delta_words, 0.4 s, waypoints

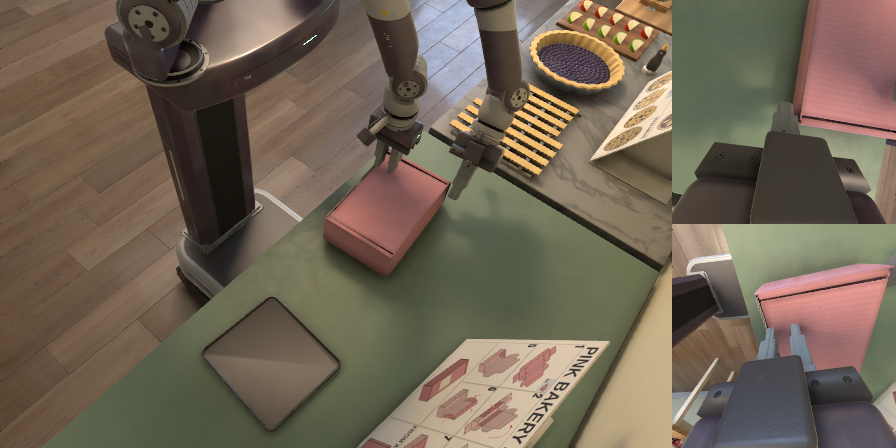R 159 781 726, -2 100 1, 82 2 -58, 21. L 308 817 683, -33 80 -50, -82 2 57, 0. Base. Camera 876, 6 81 58, 100 -7 0

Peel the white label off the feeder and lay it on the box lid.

R up 17 L right 0 B500500500
